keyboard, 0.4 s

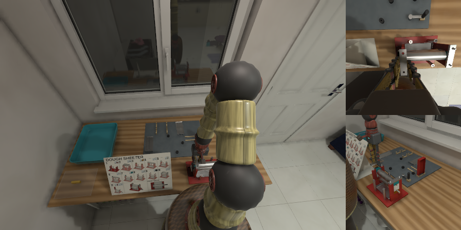R 157 877 394, 0 100 0, 100 0 9, 21. Base. Camera 1089, 0 74 67, 100 0 0

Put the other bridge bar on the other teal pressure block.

> f10 x21
